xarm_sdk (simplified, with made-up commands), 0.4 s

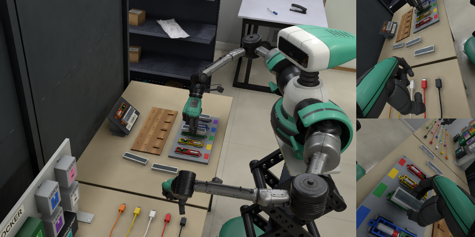R 402 -206 888, 2 3 -100, 24 97 4, 26, tips 15 26 124, 24 68 125, 6 68 125, -10 42 56, -22 42 51. L 491 311 958, 0 0 -100, -17 98 0, 25, tips 16 -19 106, 16 -74 108, 7 -44 74, -10 -40 66, -21 -39 59. Base. Camera 578 1225 1946, -6 -82 -57, -100 3 6
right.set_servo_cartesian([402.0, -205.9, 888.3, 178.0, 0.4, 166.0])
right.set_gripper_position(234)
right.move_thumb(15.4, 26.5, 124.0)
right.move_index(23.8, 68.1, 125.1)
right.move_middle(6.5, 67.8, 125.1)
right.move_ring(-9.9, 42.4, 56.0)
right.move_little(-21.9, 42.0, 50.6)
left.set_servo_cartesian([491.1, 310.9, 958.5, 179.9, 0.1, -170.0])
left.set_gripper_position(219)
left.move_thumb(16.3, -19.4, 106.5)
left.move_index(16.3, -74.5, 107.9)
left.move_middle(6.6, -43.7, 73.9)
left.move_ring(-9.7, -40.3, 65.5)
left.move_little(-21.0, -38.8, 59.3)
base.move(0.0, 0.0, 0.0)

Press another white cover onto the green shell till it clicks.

right.set_servo_cartesian([401.5, -205.3, 877.9, 178.1, -0.1, 166.0])
right.set_gripper_position(102)
right.move_thumb(16.2, 37.3, 121.4)
right.move_index(23.3, 63.2, 124.0)
right.move_middle(6.2, 61.8, 123.2)
right.move_ring(-10.4, 41.9, 56.6)
right.move_little(-21.5, 42.0, 50.5)
left.set_servo_cartesian([491.2, 311.0, 958.2, 180.0, 0.1, -170.0])
left.set_gripper_position(223)
left.move_thumb(16.4, -18.8, 106.8)
left.move_index(15.9, -74.5, 107.8)
left.move_middle(6.6, -43.7, 74.0)
left.move_ring(-9.7, -40.5, 65.6)
left.move_little(-20.7, -38.8, 59.3)
base.move(0.0, -0.1, 0.0)
